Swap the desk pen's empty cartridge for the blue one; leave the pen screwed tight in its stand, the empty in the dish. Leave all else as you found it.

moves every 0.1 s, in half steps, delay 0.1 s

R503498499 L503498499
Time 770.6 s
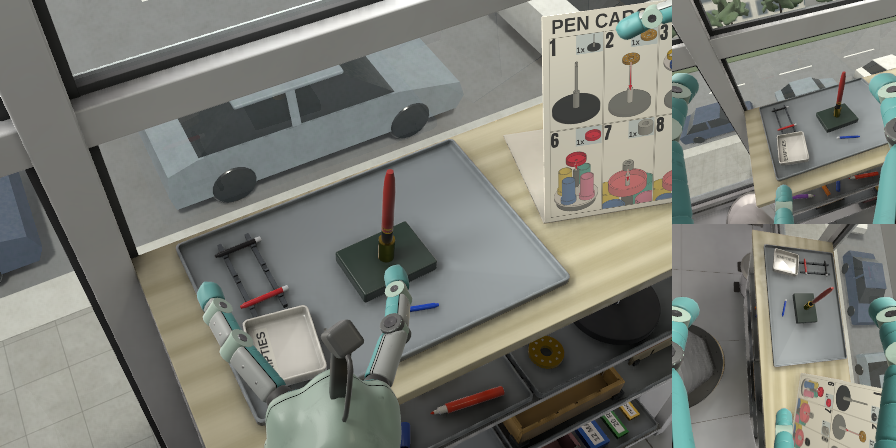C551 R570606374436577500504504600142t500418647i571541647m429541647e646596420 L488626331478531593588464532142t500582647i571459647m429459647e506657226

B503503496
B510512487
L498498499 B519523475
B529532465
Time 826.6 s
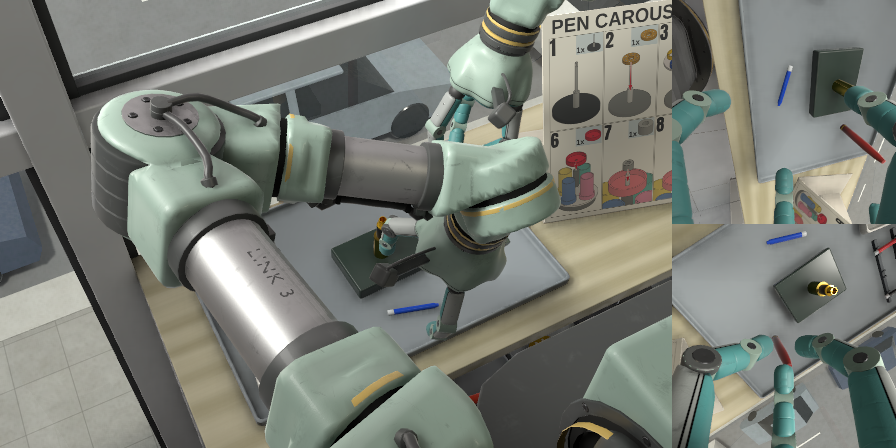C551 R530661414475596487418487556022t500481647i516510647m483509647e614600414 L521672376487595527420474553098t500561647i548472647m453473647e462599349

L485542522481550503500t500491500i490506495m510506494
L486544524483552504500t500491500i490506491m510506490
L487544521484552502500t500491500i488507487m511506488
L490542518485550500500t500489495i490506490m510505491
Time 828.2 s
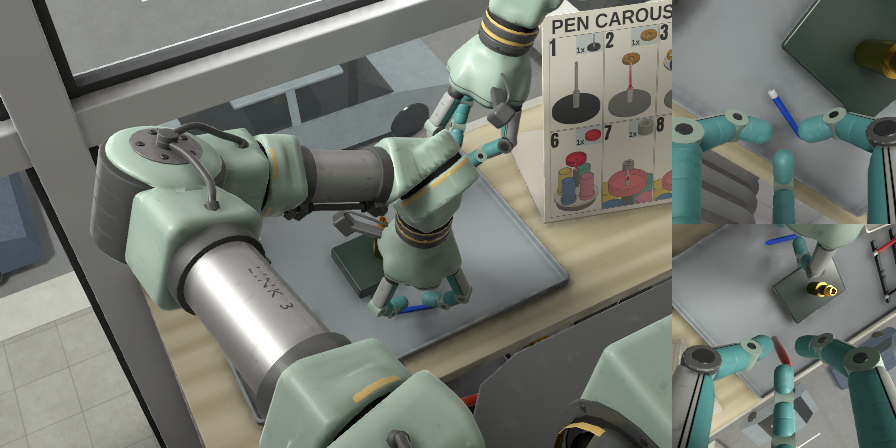C551 R530661414476596487418487556022t500481647i516510647m483509647e614600414 L516693383499600507483493598022t500521632i516491632m485491632e461606348

Lt500499501i502498502m497499502
hold
R500498496 L497498497m497498502
hold
Li501500500
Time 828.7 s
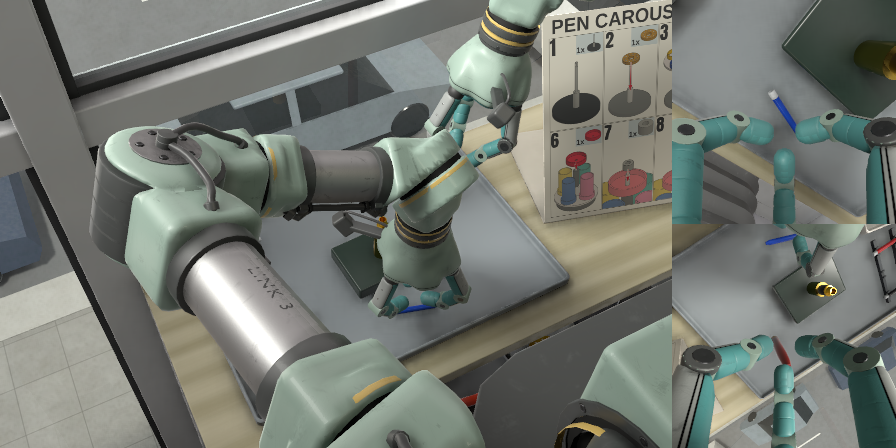C551 R530661414476596487418487556022t500481647i516510647m483509647e614600414 L516693383499600507483493598021t500519632i515491633m484491632e461606348

hold
hold
L499506497
L499516497
L501528498
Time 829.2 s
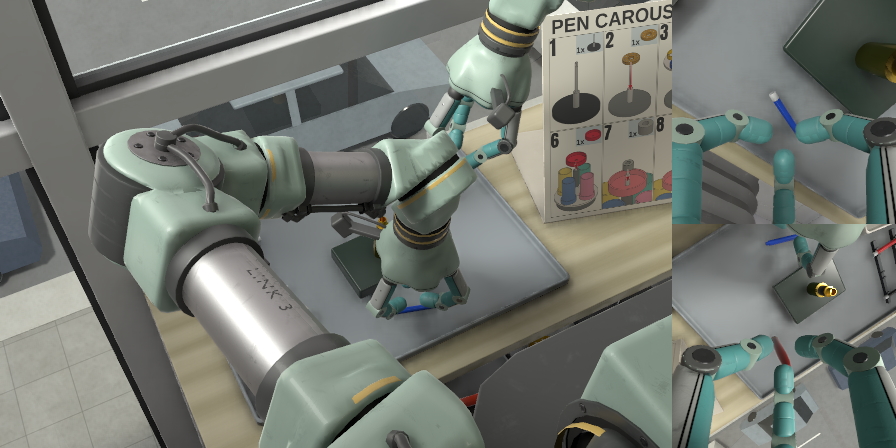C551 R530662414476596487418487556022t500481647i516510647m483509647e614601414 L516694383499600507483493598022t500519632i516491633m484491633e461606347

L501534498
L501532498
L501524498
L501518498
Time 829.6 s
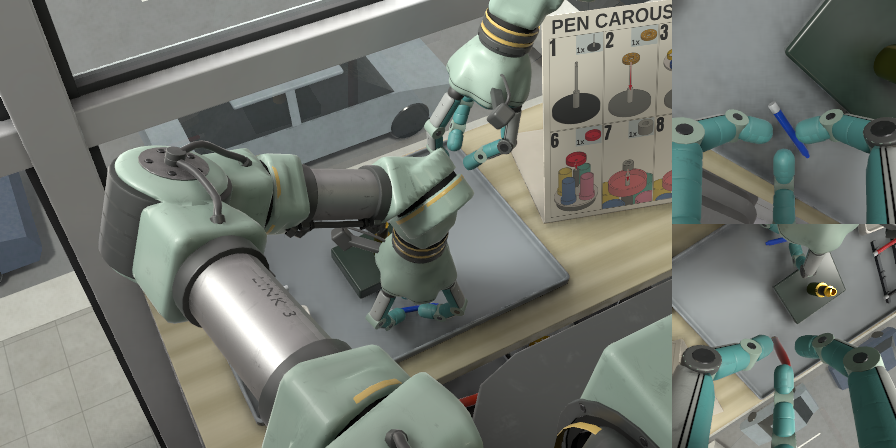C551 R530662414476596487418487556022t500481647i516510647m483509647e614601414 L516700383499600507483493598022t500519632i516491633m484491633e462611347

L502514496t500496500i496502500m504502500
L501508498t500495500
L501504498i496503500m504503500
Lt500496500i496503500m504503500
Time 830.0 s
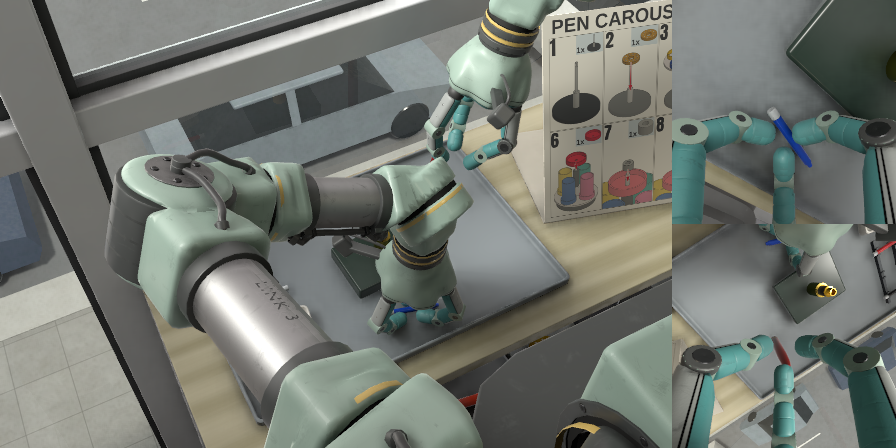C551 R530661414476596487418487556022t500481647i516510647m483509647e614601414 L516703384499600507483493598015t500515632i514492632m487492632e462613347

Lt500496500i496503500m504502500
Lt500496500i496502500m504502500
Lt500501500i496502500m504502500
L499502497500498500500i495503500m504503500
L499500497m505503500
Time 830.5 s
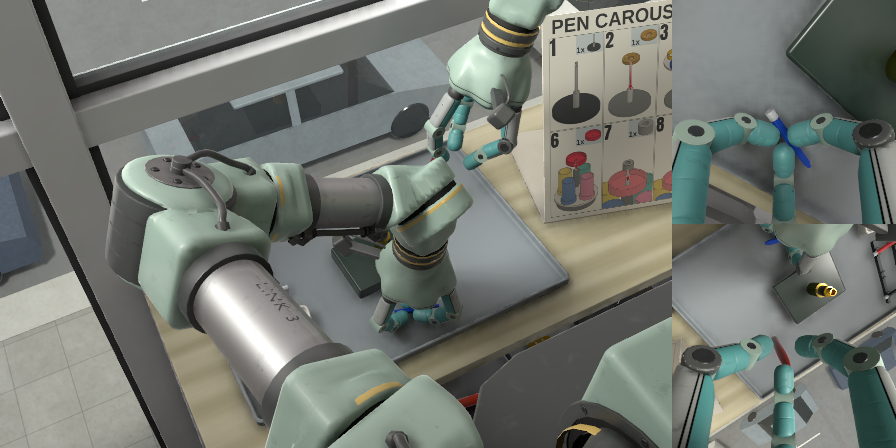C551 R530661414476596487418487556022t500481647i516510647m483509647e614601414 L516703384499600507483493598009t500512633i511494633m490494633e462613347

L499496497i496503500
L501490498i495503500m505503500e501490503
L501482498t500496498i497502497m503502497
L501474498i496502495m504502495
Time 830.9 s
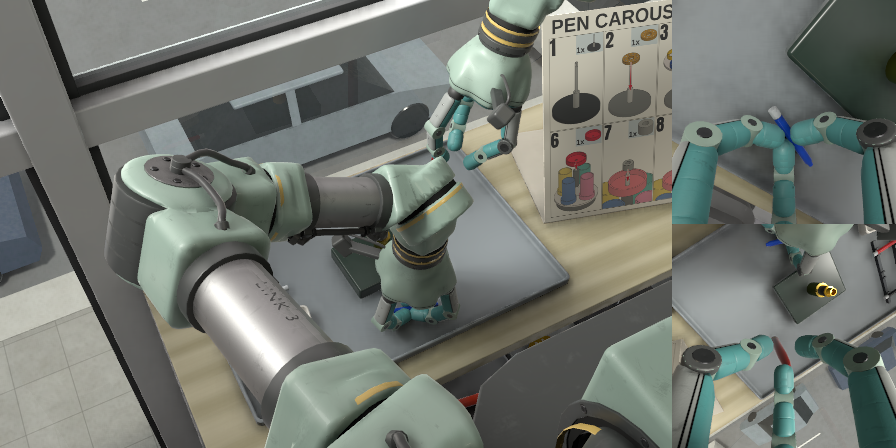C551 R530662414476596487418487556022t500481647i516510647m483509647e614601414 L516703383499600507482493598004t500515633i507496634m493496634e462613347

L500464496t500494497i495503495m505503495
L500456496
L500460496
L501470498i494504495m506504495
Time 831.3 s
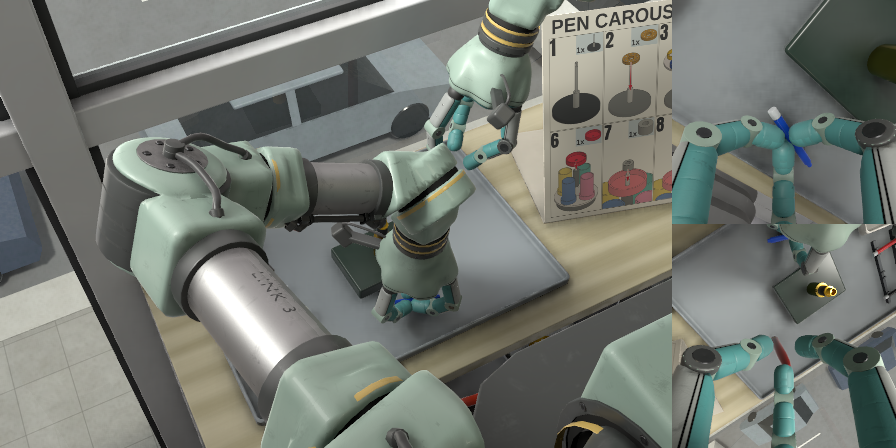C551 R530662414476596487418487556022t500481647i516510647m483509647e614600414 L516697383499600507482493598004t500513632i507496633m493495633e462608348

L501484498t500494497i493505495m507505495
hold
Lt500493496i492505493m508506493
Li491506493m509506493
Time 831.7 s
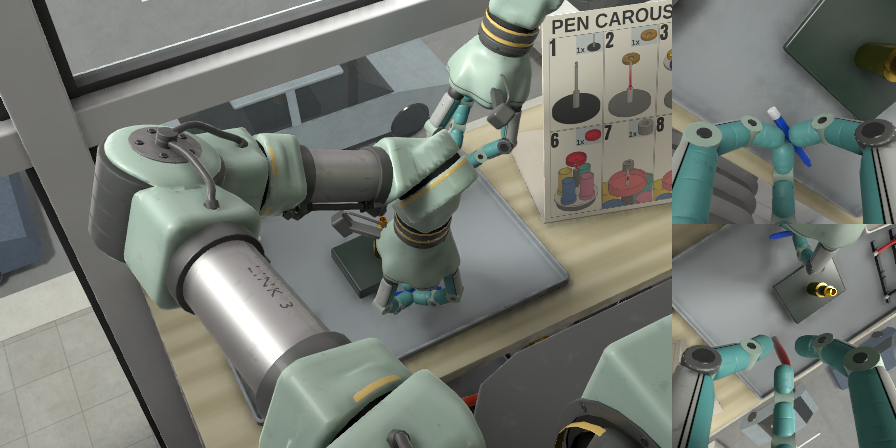C551 R530662414476596487418487556022t500481647i516510647m483509647e614600414 L516693383499600507482493598004t500513633i507496633m493495633e461606348

Lt500492495i490506492m510506492
L499496497
L499494497504490495500t500491495i489507491m511507491
L499488497506478490500
L497482497512458481500
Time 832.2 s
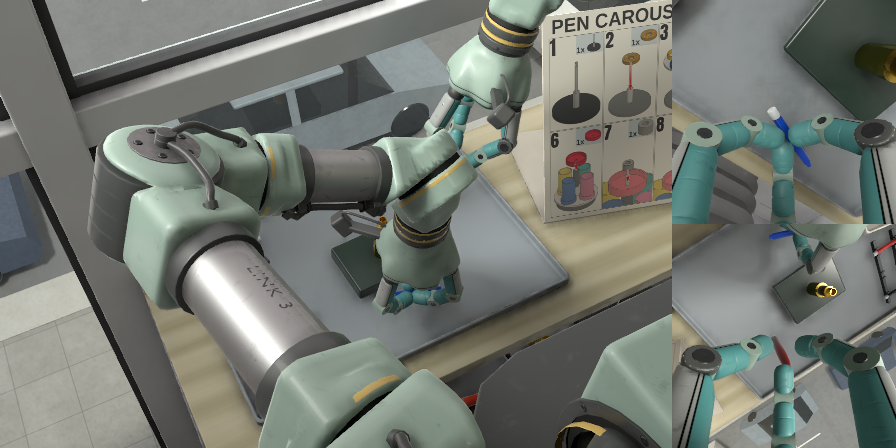C551 R530662414475596487418487556022t500481647i516510647m483509647e614600414 L516693383499600507481493598003t500513633i507495633m493495633e461606347

L496474498513440473500
L496472498515426465500
L496470500512420460500
L492472503509420456500e450552427
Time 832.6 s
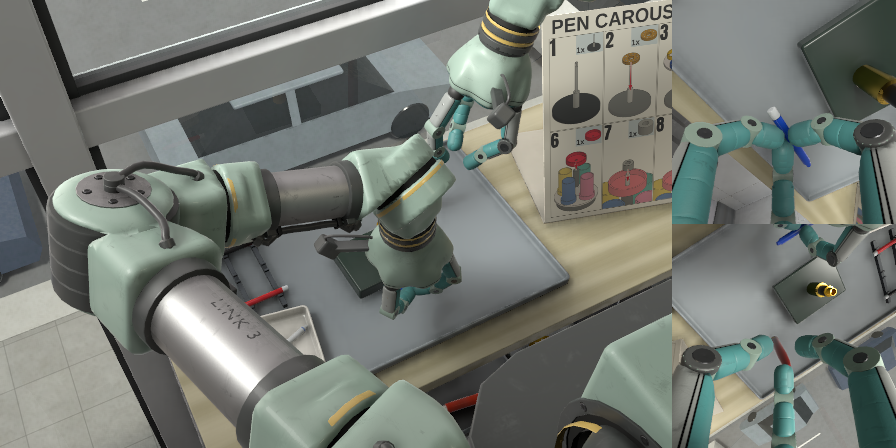C551 R530661414475596487418487556022t500481647i516510647m483509647e614600414 L516689384511598517447491584003t500513633i507495633m494495633e452611339

L491472505507422453500e457554426
R501498498 L492474508502424449500e463556426
L492476510499426445500
L490476513495428444500
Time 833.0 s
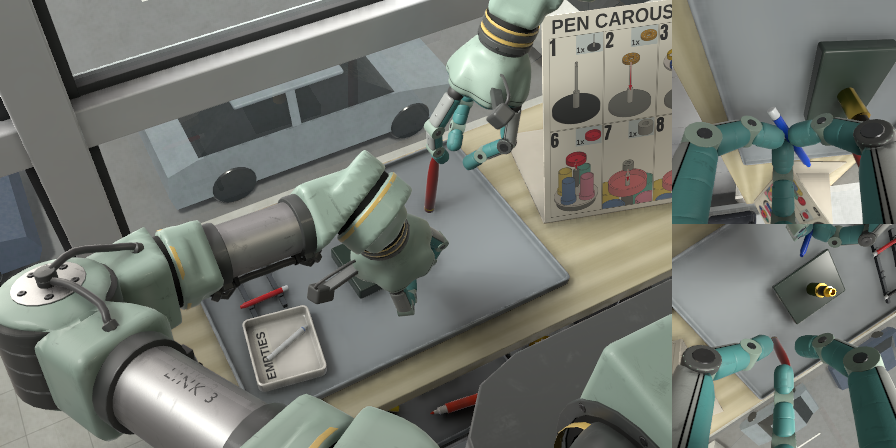C551 R530661414475596487418487556022t500481647i516510647m483509647e614600414 L515684386527591531412510547003t500513633i507495633m494495633e443621325

L489476515494430441500
L489478517488432439500
L489480517486436436500
L488480519484438433500e503552445
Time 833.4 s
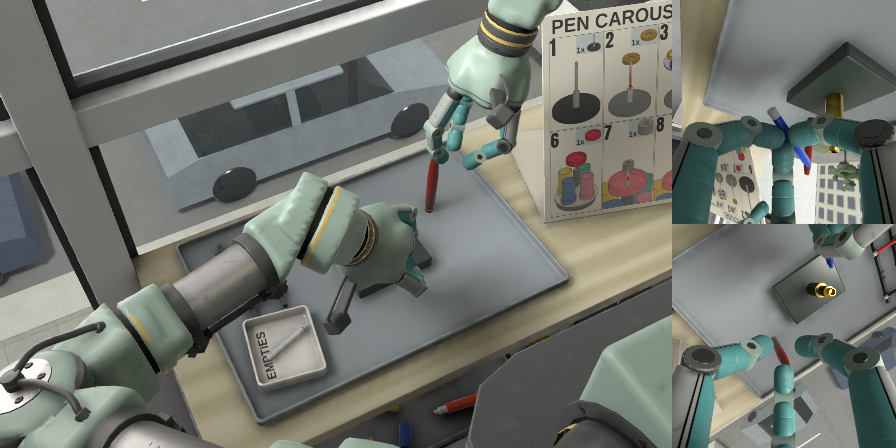C551 R530662414476596487418487556022t500481647i516510647m483509647e614601414 L513680389543579544411546503003t500513633i507495633m494495633e440633311

L488482519483442432500
L487482521479446431500
L490482520476450427500
L490480520472454426500
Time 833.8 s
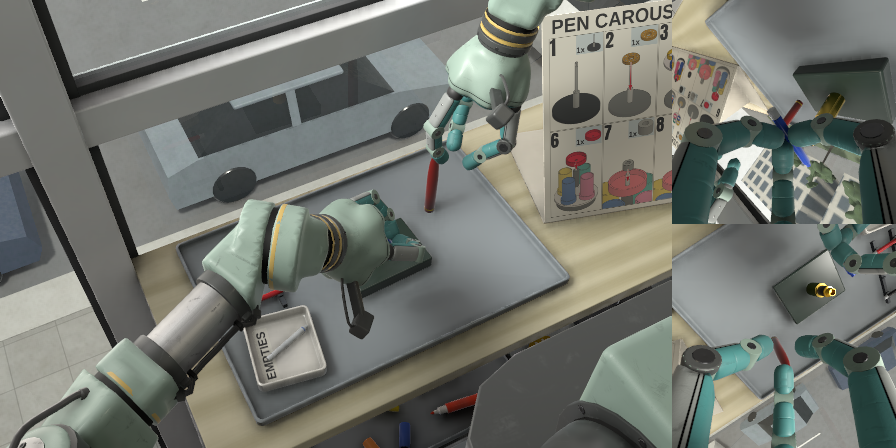C551 R530662414476596487418487556022t500481647i516510647m483509647e614601414 L511676393555563554445577466003t500513633i507495633m494495633e441643301

L490480520471458423500
L490480520469462422500
L490482520469466422500
L489482521468470422500
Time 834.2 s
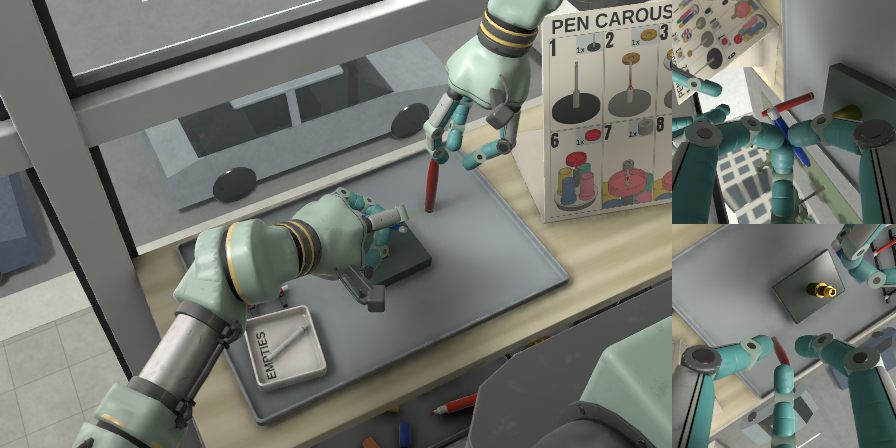C551 R530662414476596487418487556022t500481647i516510647m483509647e614601414 L509672397566544561499582442003t500512633i507495633m494495634e446652295

L490482520466474421500
L492484520464480420500
L497488518462484419500
L501496518462490419500
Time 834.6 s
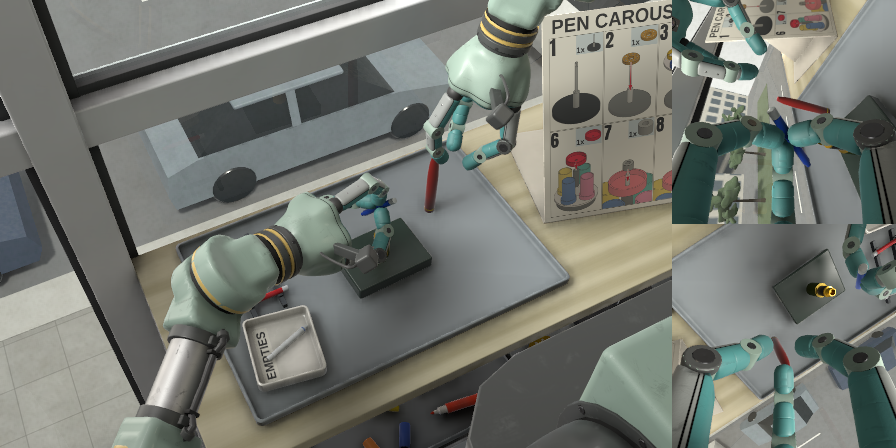C551 R530662414476596487418487556022t500481647i516510647m483509647e614601414 L506669402572522566547554430003t500512633i507495633m494495634e453661293

L506502516464494425500
L508506512472498441500
L508506506482498460500
hold
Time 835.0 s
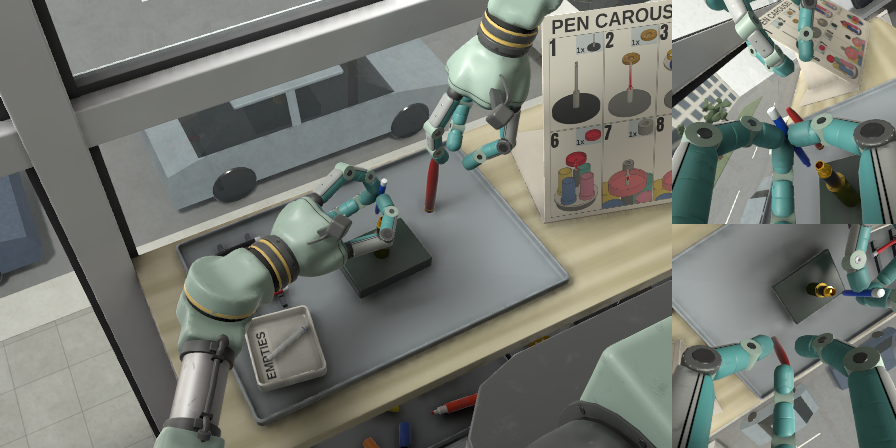C551 R530662414476596487418487556022t500481647i516510647m483509647e614601414 L507669405575502566566508425003t500512633i507495633m494495634e461668295

hold
L501498498500500500500
hold
hold
hold
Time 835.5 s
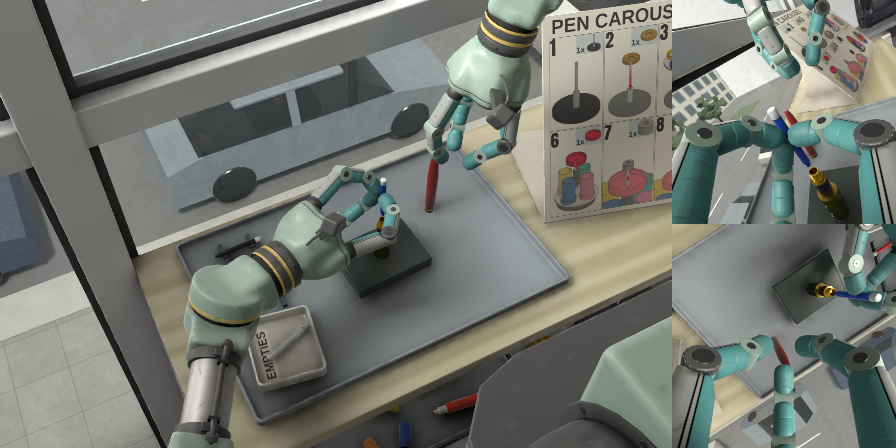C551 R530662414476596487418487556022t500481647i516510647m483509647e614601414 L507669405574498567567500426003t500512633i507495633m494495634e463669295

hold
L503496499
hold
L503496497
L503496497
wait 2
L501502498497500501500
L501506498
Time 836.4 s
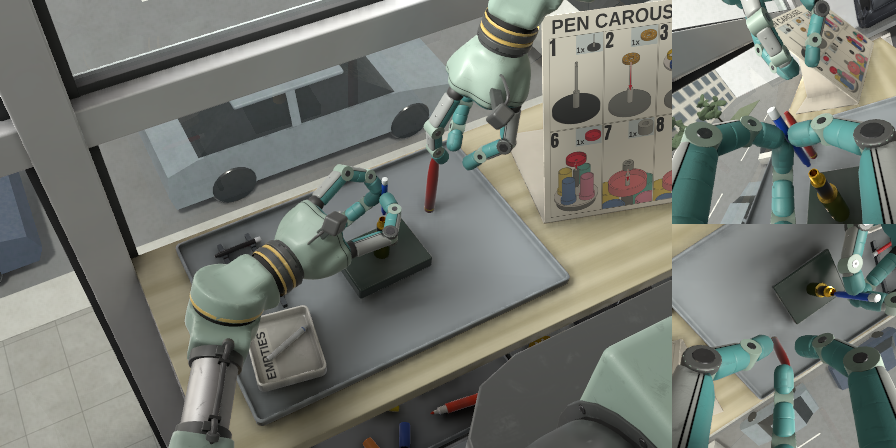C551 R530662414476596487418487556022t500481647i516510647m483509647e614601414 L508669405574498567567500426003t500512633i507495633m494495634e463669295

L501508498497500503500
L501506498497500501500
L501504498
L501504498
